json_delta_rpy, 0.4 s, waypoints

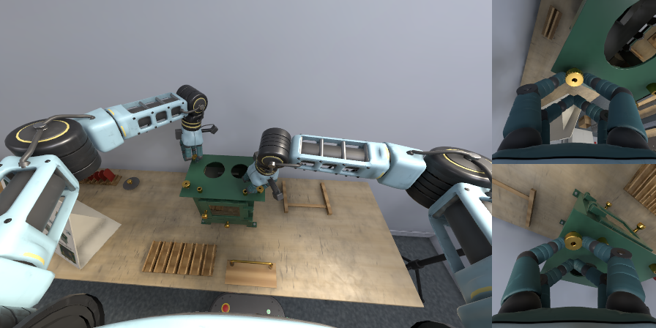R 454 -12 299, 23 12 -97, -48 88 0, 17, tips 18 -17 130, 19 16 131, -19 4 126, -19 -5 126. L 556 236 299, -13 22 -97, -86 -52 0, 18, tips 18 18 130, 19 -17 131, -19 -5 126, -19 5 126. Base. Camera 132 6 783, 64 4 -77, 6 -100 0

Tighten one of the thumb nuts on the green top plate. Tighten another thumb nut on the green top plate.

{"right": {"position": {"x": 0.0, "y": -0.2, "z": 0.2}, "rotation": {"roll": 0.1, "pitch": 0.0, "yaw": -0.7}, "grip": 0.02, "thumb": {"thumb_x": 1.5, "thumb_y": 28.2, "thumb_z": -14.6}, "index": {"index_x": -5.0, "index_y": -41.0, "index_z": -28.0}, "middle": {"middle_x": 0.0, "middle_y": -26.6, "middle_z": -19.2}, "ring": {"ring_x": 0.0, "ring_y": 26.8, "ring_z": -19.1}}, "left": {"position": {"x": 2.7, "y": 0.9, "z": 0.1}, "rotation": {"roll": 0.0, "pitch": 0.1, "yaw": -9.6}, "grip": 0.02, "thumb": {"thumb_x": 0.0, "thumb_y": -28.7, "thumb_z": -14.6}, "index": {"index_x": 0.0, "index_y": 41.9, "index_z": -28.9}, "middle": {"middle_x": 0.0, "middle_y": 27.8, "middle_z": -19.8}, "ring": {"ring_x": 0.0, "ring_y": -27.8, "ring_z": -19.8}}}
